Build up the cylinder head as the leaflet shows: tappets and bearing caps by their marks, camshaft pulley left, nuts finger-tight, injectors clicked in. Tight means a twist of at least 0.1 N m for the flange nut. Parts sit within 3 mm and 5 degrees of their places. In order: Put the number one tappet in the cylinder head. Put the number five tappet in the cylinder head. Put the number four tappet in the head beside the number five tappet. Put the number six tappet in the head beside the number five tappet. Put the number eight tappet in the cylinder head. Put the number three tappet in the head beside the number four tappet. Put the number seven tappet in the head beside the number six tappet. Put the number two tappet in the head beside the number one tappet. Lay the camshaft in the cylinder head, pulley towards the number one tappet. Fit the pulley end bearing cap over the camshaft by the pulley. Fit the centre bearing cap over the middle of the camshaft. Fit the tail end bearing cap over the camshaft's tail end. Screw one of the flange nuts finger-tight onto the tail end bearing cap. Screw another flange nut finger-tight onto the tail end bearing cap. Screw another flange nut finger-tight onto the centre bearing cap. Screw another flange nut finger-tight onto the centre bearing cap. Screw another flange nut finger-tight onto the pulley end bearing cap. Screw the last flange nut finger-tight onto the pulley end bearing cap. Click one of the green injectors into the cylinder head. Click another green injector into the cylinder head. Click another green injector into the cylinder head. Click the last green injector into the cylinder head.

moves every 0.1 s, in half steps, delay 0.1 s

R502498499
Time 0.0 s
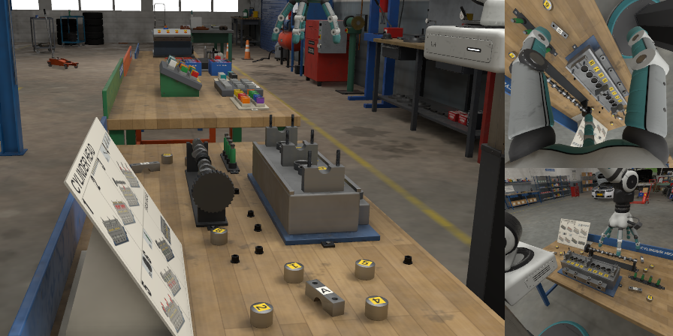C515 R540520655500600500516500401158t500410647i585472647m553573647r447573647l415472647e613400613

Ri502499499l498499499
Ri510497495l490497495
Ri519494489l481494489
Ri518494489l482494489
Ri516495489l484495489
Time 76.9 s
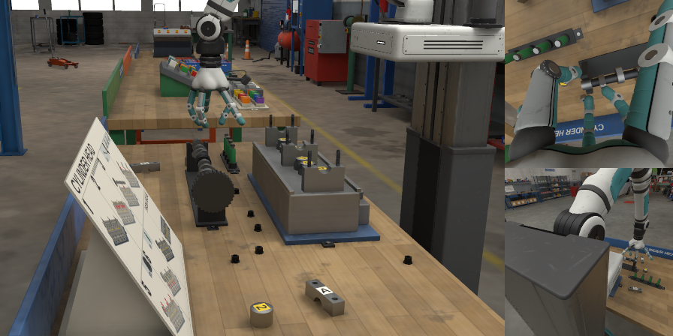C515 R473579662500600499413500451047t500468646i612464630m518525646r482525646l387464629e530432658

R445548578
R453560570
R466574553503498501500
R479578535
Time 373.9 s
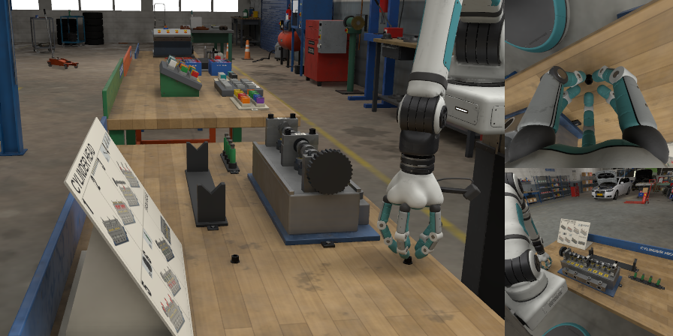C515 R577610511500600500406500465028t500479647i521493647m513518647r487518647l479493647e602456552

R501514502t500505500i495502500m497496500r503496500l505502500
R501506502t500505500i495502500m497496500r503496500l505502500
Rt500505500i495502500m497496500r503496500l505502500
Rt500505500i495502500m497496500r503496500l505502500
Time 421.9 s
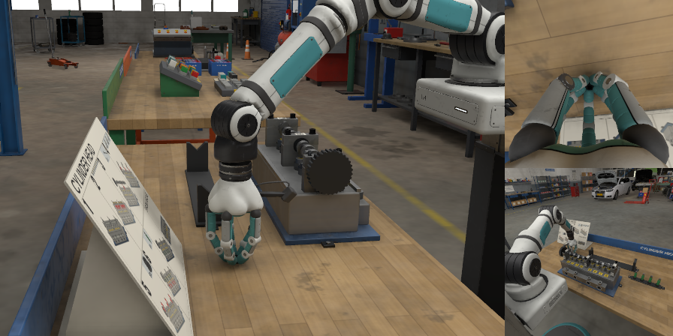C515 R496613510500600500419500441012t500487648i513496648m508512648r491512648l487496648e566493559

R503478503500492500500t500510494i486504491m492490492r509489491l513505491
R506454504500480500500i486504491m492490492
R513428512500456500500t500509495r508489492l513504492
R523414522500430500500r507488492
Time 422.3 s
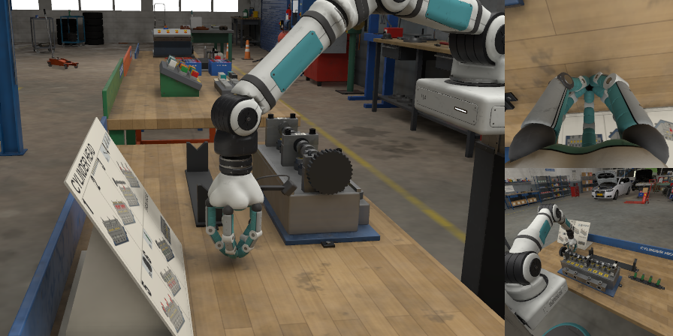C515 R496609511500600500424500435010t500488646i512496647m508511646r493511646l488497646e567490559

R532416531500416500500
R536428534500412500500
R536438534500412500500
R538444535500412500500
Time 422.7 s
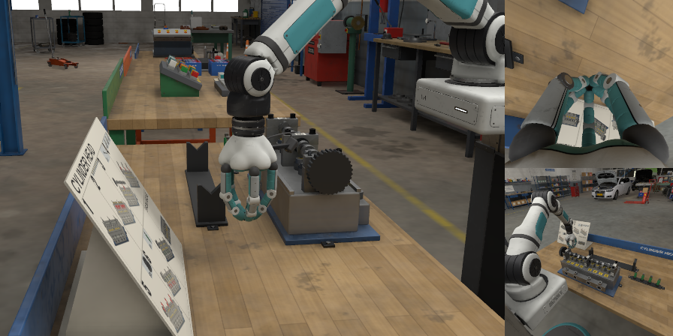C515 R501594515500600500464500407010t500488646i512497646m508511646r492511646l488496646e573472564

R538448535502412499500
R538450535502410499500
R538450535502410499500
R536450536500412500500
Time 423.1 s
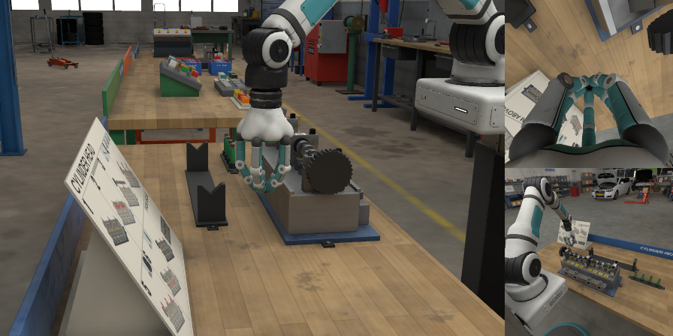C515 R509582522500600500528500404010t500488646i512497646m508511646r492511646l488496646e580460570

R536450536500412500500
R538450535502410499500
R541448536502410499500
R543444537500412500500
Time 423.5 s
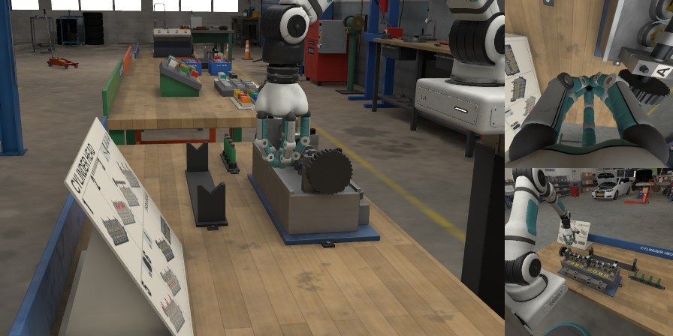C515 R517572529499600500581500442010t500488646i512497646m508511646r492511646l488496646e588449576

R547440542499412498500
R549440546502416499500
R545456543502434499500
R538476535500454500500
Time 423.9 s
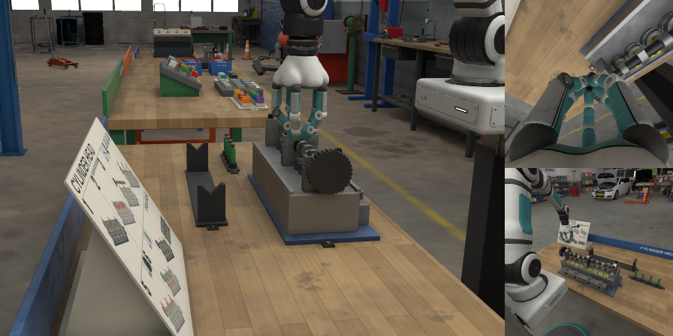C515 R527558539499600500599501511010t500488646i512497646m508511646r492511646l488496646e600439584

R523504522499472498500
R508522510501486497500
R501520504
hold
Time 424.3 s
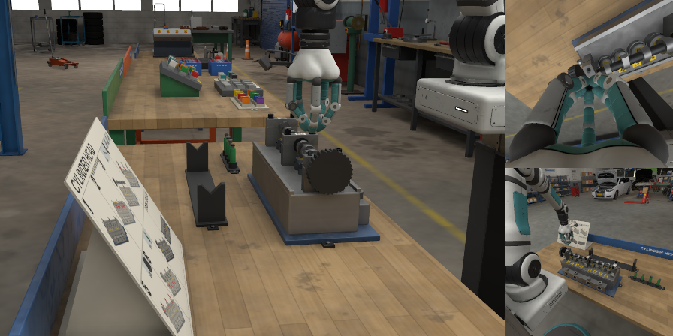C515 R533558544500600500594500534010t500488646i512497646m508511646r492511646l488496646e604437587

Ri486502492m493490494
hold
hold
hold
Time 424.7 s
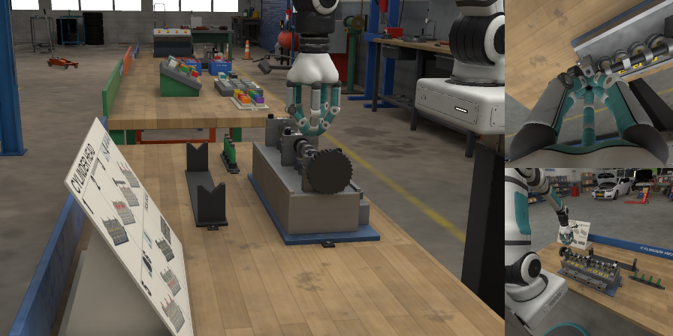C515 R533559544500600500594499535010t500488646i512496646m508511646r492511646l488496646e603437587

hold
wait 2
R501512502
R498526501
R498532501
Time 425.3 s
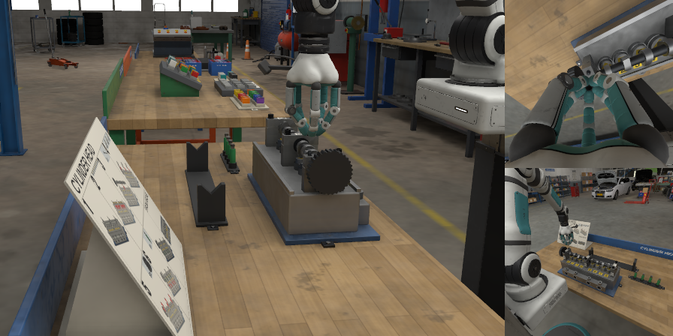C515 R533560544500600500594500535010t500488646i512496646m508510646r492511646l488496646e603437586

R501530502
R501522504499500503500
R503516503m493490493r506488493l513503493
R503510501
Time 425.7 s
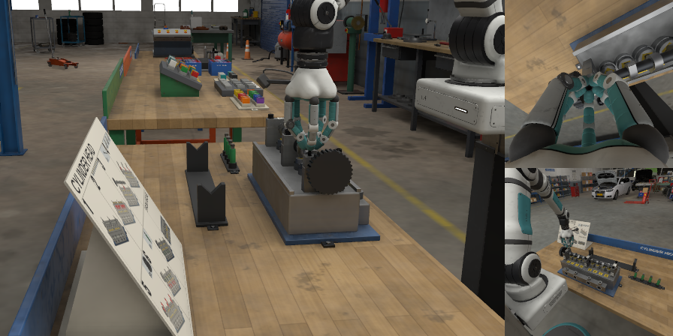C515 R532567543500600500594500535010t500488646i512496646m508510646r492511646l488496646e600439585

R503506501
R501500502500508500500
R501498502499518498500
R501500502497538499500
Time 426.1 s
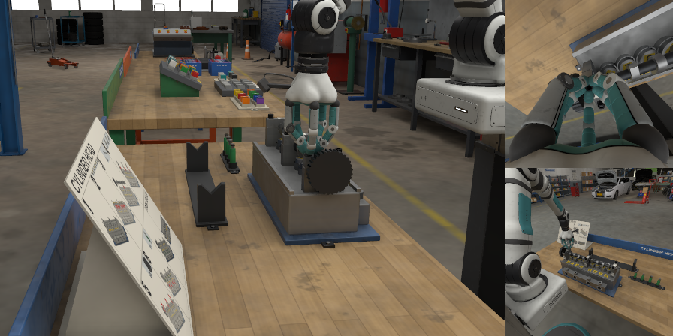C515 R532568543500600500595500533010t500488646i512496646m508510646r492511646l488496647e599440584

R501500504497560499500
R501498504497584499500
R501498504497602497500
R501498504496610495500t500510494i487505492m491492493r506487492
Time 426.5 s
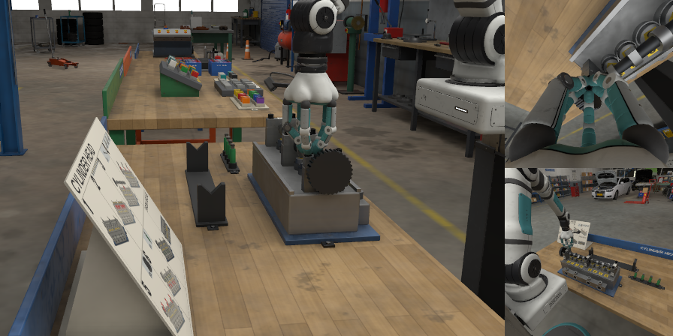C515 R532568544501600499600499491010t500488646i511495646m508510646r492511646l488496647e599440585

R501498504498612494500
R503498503500612494500
R503498503499614492500
R503498503499614492500
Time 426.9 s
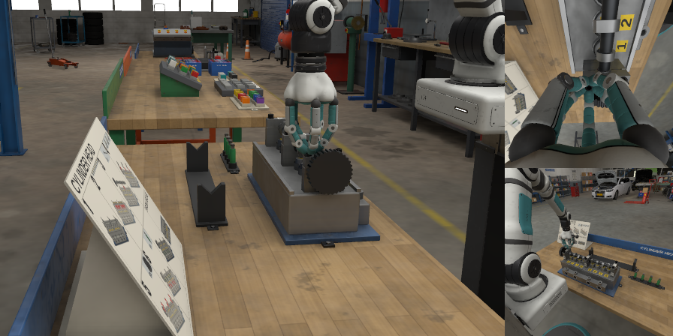C515 R532568544502600496561495421009t500488646i511496646m508510646r492511646l488496647e598440585

R503498503499612492500
R503498501501610491500
R503498501502610493500
R503498501504608492500
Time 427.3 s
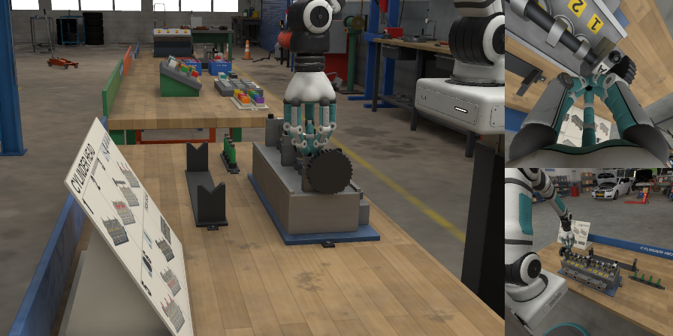C515 R532569544504600493482494402009t500488646i511496646m508510646r492511647l488496647e598440586

R503498501504606492500
R503498501504608492500i488505493m491493494r505486492l514503492
R503498501504608492500
R503498501502608493500
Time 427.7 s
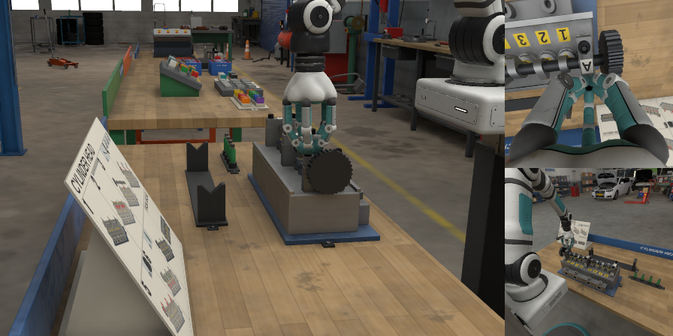C515 R533569544504600494423499436009t500488646i511496646m508510646r492511646l488496647e598440586

R500498500502608493500
R500498500504608492500
R501498502504606492500i487503492m493491494l513504492
R501498502504606492500
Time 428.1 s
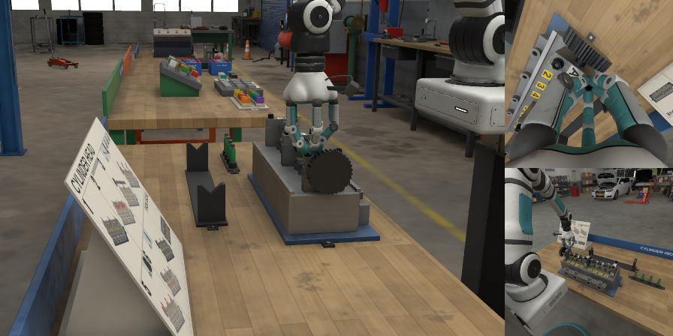C515 R533569543504600493401504512010t500488646i512497647m507511646r491510646l488496647e598440586

R501498502504608492500
R501498502504608492500
R501498502502608493500
R501498504502608493500
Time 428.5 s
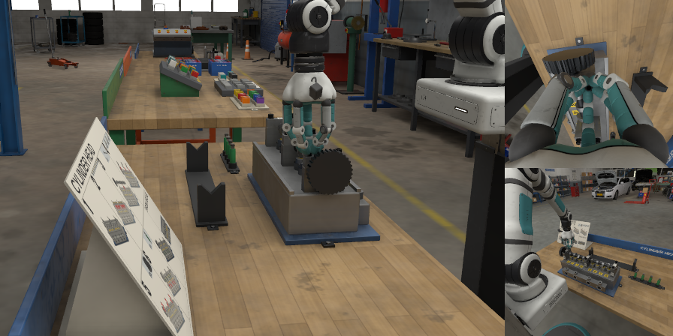C515 R532569543504600493447508585010t500488646i511497646m507511646r491510646l488496647e598440586

R503496503504608492500m494491494r507488492l513505492
R503498501504606492500
R503498501504606492500i487502492l514506491
R503496503504608492500
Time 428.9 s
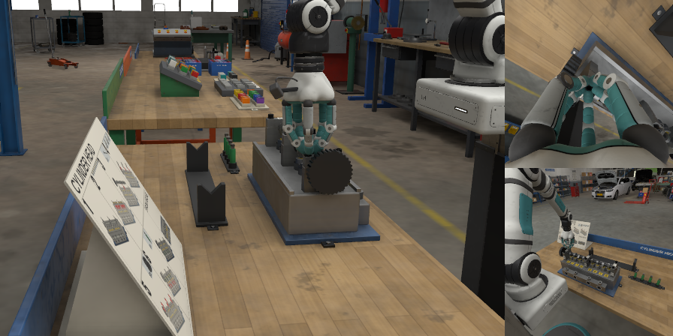C515 R532569543504600493524506597009t500488646i511497646m507510646r491510646l487496647e598440586

R503498501504606492500
R503498501502572495500
Rt499510495i488504493m493493495l515504491
R503496501500506500500
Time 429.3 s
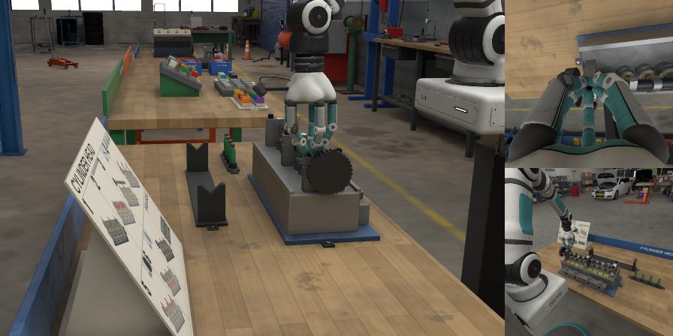C515 R532569544504600493581501559009t500488646i511495646m508510646r492511646l487497647e598440586

hold
hold
R503496501500500500500t499508495i490503494m493494495r505488493l513503492
R503496501500502500500t500504498i496501498m497498498r502495497l506501497
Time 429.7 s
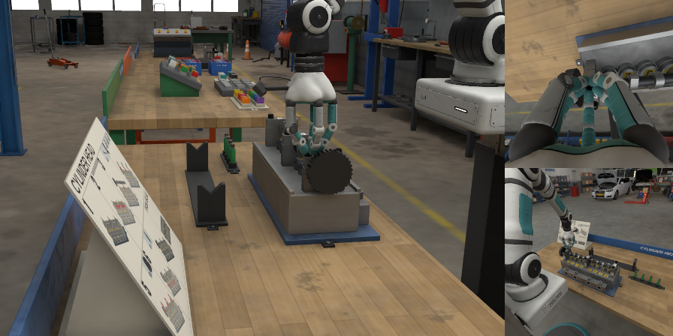C515 R532569544504600493583501556009t500488647i511496646m508510646r492511647l488497647e598440586

R503496501500498500500t500499500i501500500m501500500r500501500l499500500
R503496501498486501500
R503494501499458503500t500499500m500501500r499500500l499500500
R501494504498430505500i500500499r499500500l499500500
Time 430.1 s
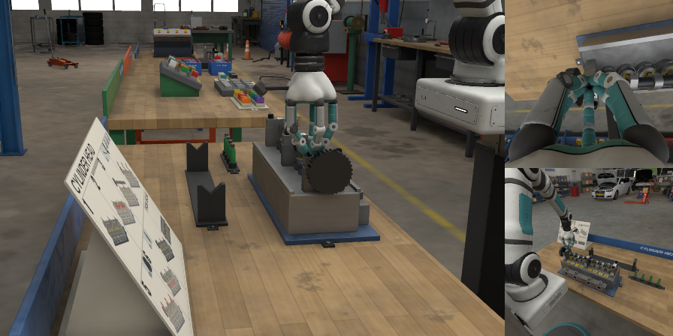C515 R532568543504600493581501559013t500486647i513495647m510511647r492512647l487496647e598440586

R501494504496410506500t500498499i501499499m501502499r498502499l498499499
R501494504496400508500t500496499i503498499m502503499r498503500l496499500
R503496501496396508500m503503499
R503498501496394508500i503499500m501502500
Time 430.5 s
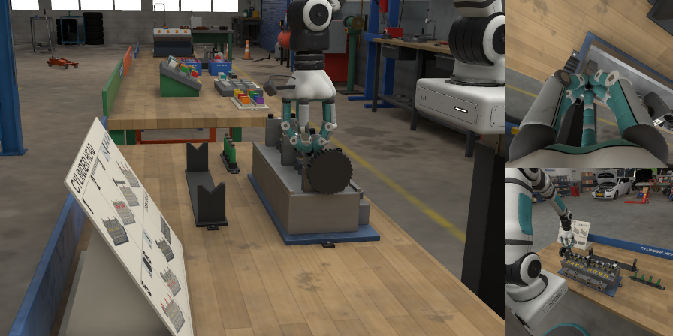C515 R532567543503600493522506597018t500484646i515494646m510513646r490514646l484495646e599440586

R501498502496394506500l499499500
R501498504496394506500i501501501m499500501
R501498504496396508500
R503498503495396508500
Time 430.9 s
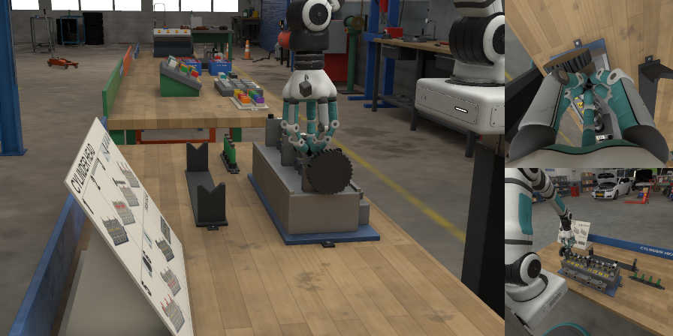C515 R532568543504600493447508584021t500482646i518494647m511515646r489515647l483495647e598440586

R503498501496394508500
R501498502496394508500
R501498502496396506500
R501498504496396506500
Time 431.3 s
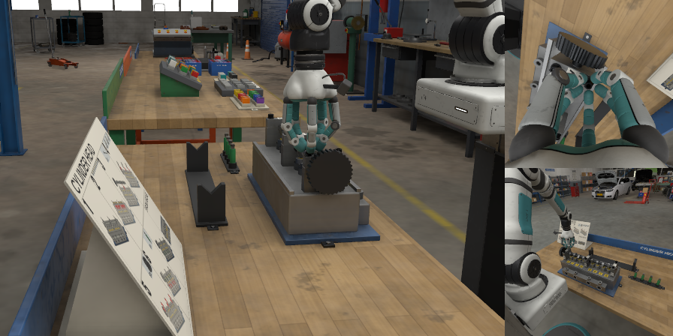C515 R532567543503600493403505522020t500482646i518495647m511515647r489515647l482494647e599440586

R503498503496394508500
R503498501496394508500
R501496502496396508500
R501498502496396508500
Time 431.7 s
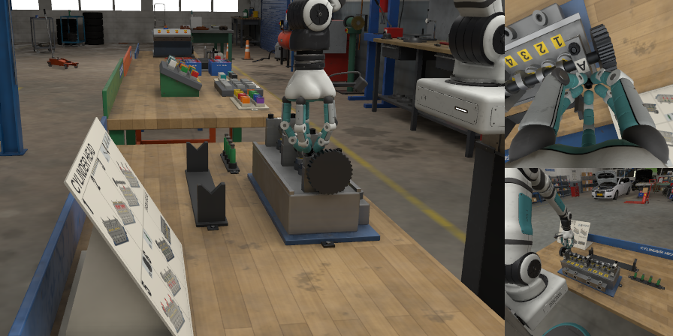C515 R532567543504600493410500456020t500482646i518495647m511515647r489515647l482494647e599440586

R501498504496396508500
R503498503496394508500
R503498501496394506500
R503498501496396506500
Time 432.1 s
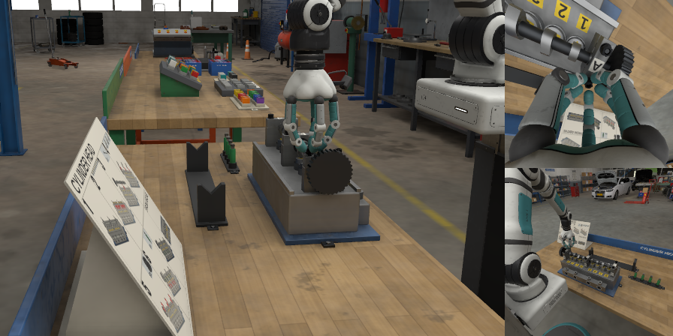C515 R532567544503600493467495406020t500482646i518495647m511515647r489515647l482494647e599439586

R501498502496396508500
R501496504495394508500
R501498504495394508500
R501498504496396508500
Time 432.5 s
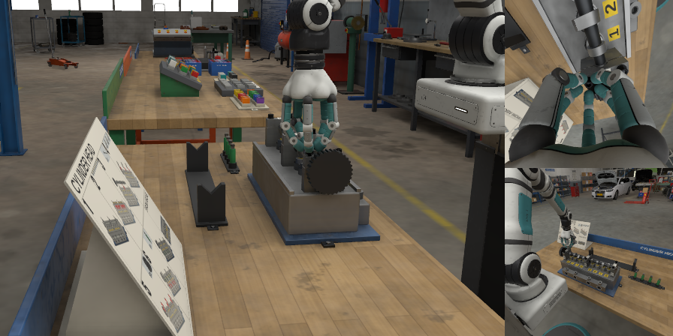C515 R532567543504600493552492415020t500482646i518495647m511515647r489515647l482494647e599439586

R503498501496396508500
R503498501496394508500
R501498502496394508500
R501498502496396508500
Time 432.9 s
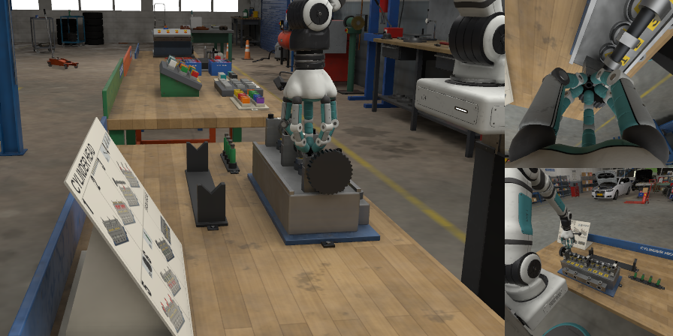C515 R532567543504600493597495477020t500482646i518495647m511515647r489515647l482494647e599439586

R501498504496416506500
R503498503497456503500
hold
R501498502500498500500
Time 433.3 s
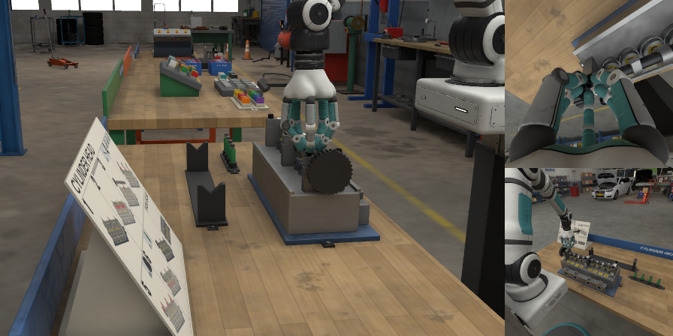C515 R532567543504600493597498525020t500482646i518495647m511515647r489515647l482494647e599439586

R501498502
hold
Rt500502501i496501500m498497500r502497500l503501500
R503502503500498500500t500504501i494502500m497496500r503496500l505501500
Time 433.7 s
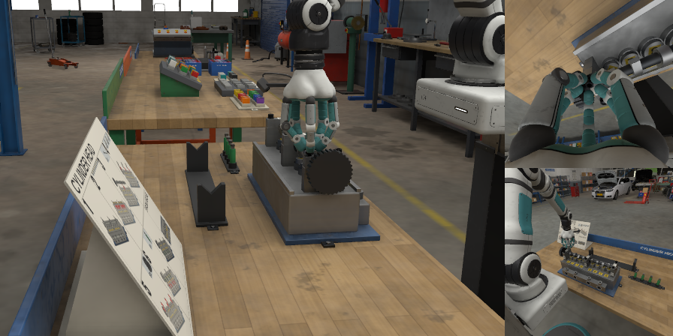C515 R532567543504600493597498525020t500482646i517495647m510515647r489515647l483494647e599440586

R501504504m497496500r503496500
R501502502500500500500t500506500i494502500m497496500r504495500l505502500
R501500502500512500500t500506500i499500499m499499500r504495500l505502500
R503500501500530500500r501499499l506502500
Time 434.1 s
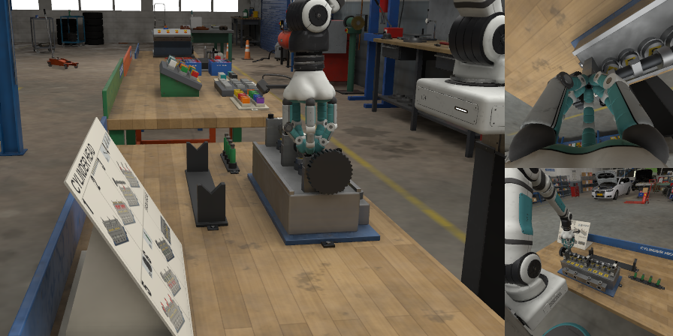C515 R532568544504600493597498525012t500487647i513496648m508512648r492511648l487496647e598440586

R503500501501552497500t500505497i491503495m495493495r505493495l507502496
R503500503502580495500t500509493i483506491m490486490r509487490l513504491
R503500503504598492500t500514490i478508486m487482486r512483486l517505486
R503498503504604492500t500513491i480508487r512484488l517505488
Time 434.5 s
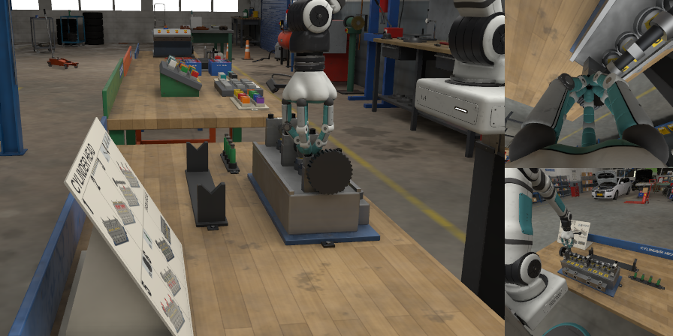C515 R532568543503600493598495479009t500488647i512495647m508511647r492509647l489496647e598440586

R503496501504606492500t500513492r512486488
R503496501504606492500i482509488m490483488
R503496501504606492500
R503496501504606492500
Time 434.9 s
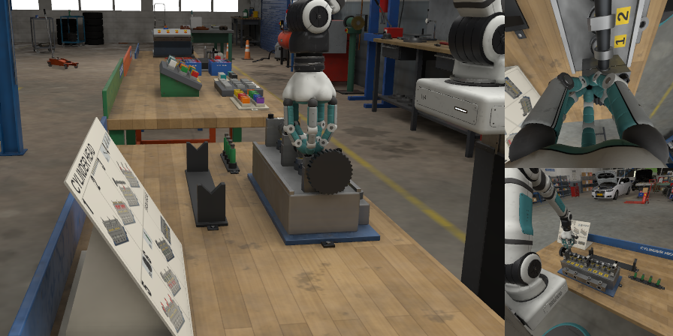C515 R532568544504600493554492416008t500488646i511495647m507511647r493509646l490496646e598440586

R503496501504604492500
R503496501504604492500i482510488m490482488r512487489
R503496501504606492500
R503496501502606493500
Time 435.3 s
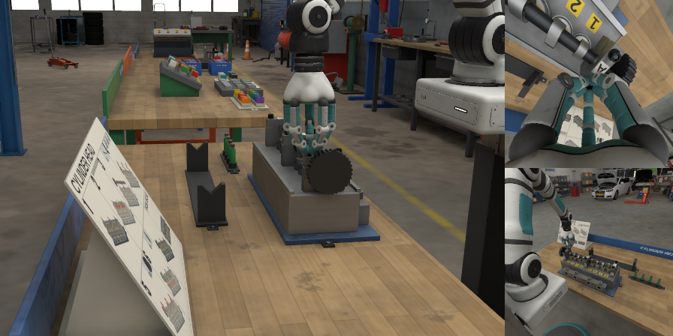C515 R532569544504600494479495402008t500488646i512495647m507511647r493509646l490496646e598440586

R503496501502606493500i481511486
R503496501504606492500
R502496499504606492500
R502496499504604492500i481511487m490482487l516504490
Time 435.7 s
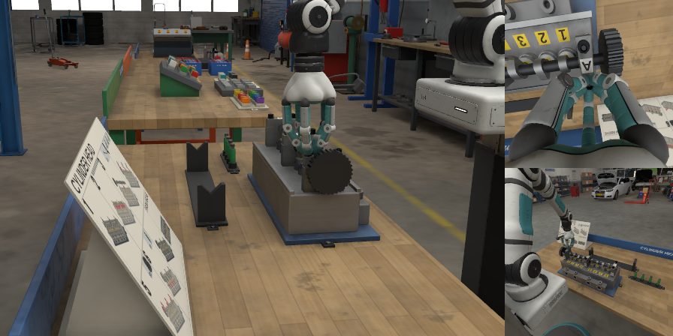C515 R532569544504600493416500446008t500489646i512495647m507511647r493509646l490496646e598440586

R502496499504604492500
R502496499504606492500
R502496499504606494500
R502496499502606495500
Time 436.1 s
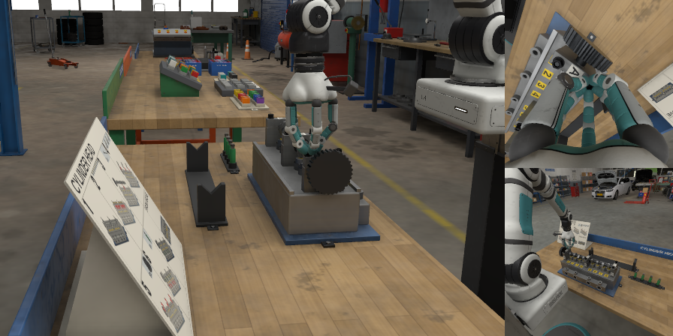C515 R532569544504600494402505521008t500488646i512495647m507511647r493509646l490496646e598440586

R500496500502606493500
R500496500502606493500
R500496500504604492500i481512486m491481487r512488490l515504490
R500496500504604492500
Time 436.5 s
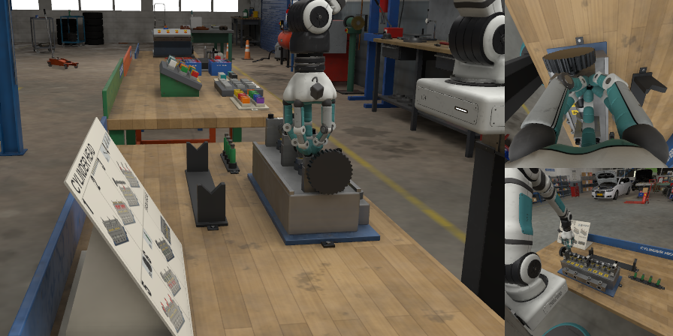C515 R533569544504600493438508578008t500488646i512495647m507511647r493509646l490496646e598440586

R500496500504606492500
R501496502502606495500
R501496502502606495500
R501496502504606492500
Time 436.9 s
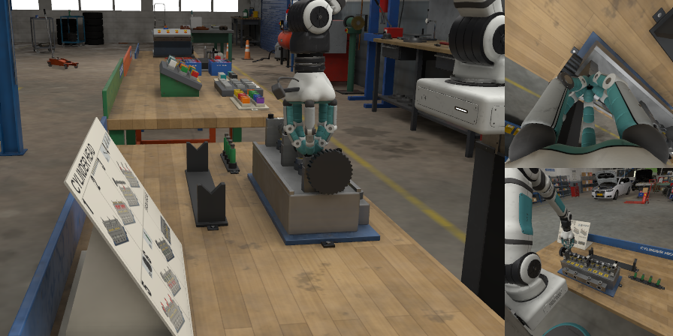C515 R533569544503600493521506598008t500488646i512496647m508511647r493509646l490496646e598440586

R501496502504604492500
R501498502502598493500l515504491
R501496502501562496500
hold
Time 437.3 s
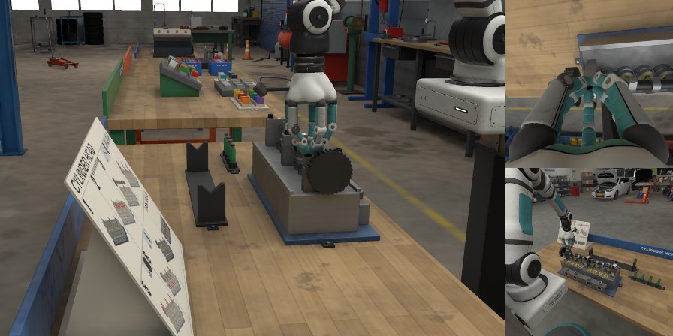C515 R532569543504600493581501559008t500488646i512496647m508511647r493509647l489496646e598440586

R501498502500504500500t500510494i484512489m492483489r511490492l512503493
Rt500508496i486511491m494485491r509492494l509502495
hold
Rt500506496i489507493m495489493r507494495l507501496
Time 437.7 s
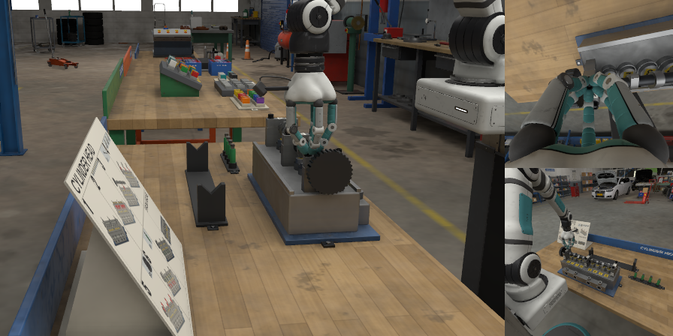C515 R532569543504600493583501556009t500488646i512496647m508511647r492510647l489496646e598440586

R503498503500502500500t500502499i496503498m498496498r503498498l503500499
R503498503500504500500t500500499i500500499m499500500r500500499l500500499
R503496501500498500500t500499500m500501500r500501500l499500500
R501496502498486501500i501500500m501500500r500501500
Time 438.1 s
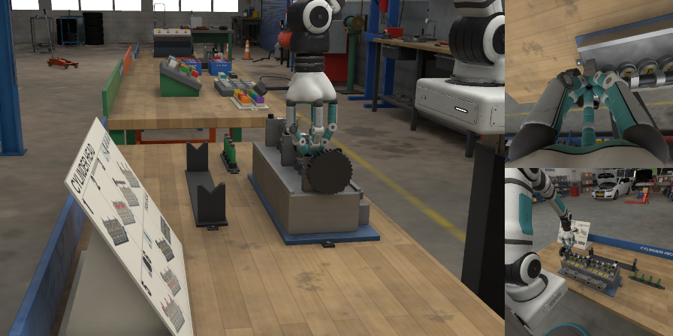C515 R532569543504600493584501555012t500487647i513495648m508512648r492510647l488496647e598440586

R501494504497458503500t500499500i501500500m501500500r500501500l499500500
R503494503498430505500t500497499i503499499m502501499r498502499l497499499
R503494501496410508500t500495500i504499499m503503499r497504499l495498499
R501496502496400508500t500496500m502503499
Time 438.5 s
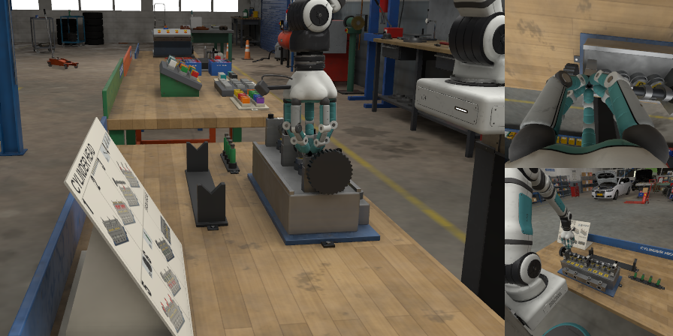C515 R532568543504600493558503582015t500485646i515495647m510513647r491512647l486495646e598440586

R501496504496396508500m501502500r499502500l497499501
R501498504496394506500i501500500l499500501
R503498501496394506500
R501498502496394508500
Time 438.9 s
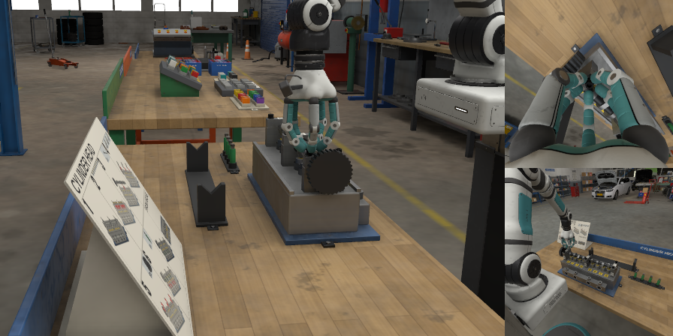C515 R532567543504600493494507600021t500482646i518494647m511515647r489515646l482494647e599440586

R501498504496396508500
R503498503496396508500
R503498501496394508500
R501498502496394508500
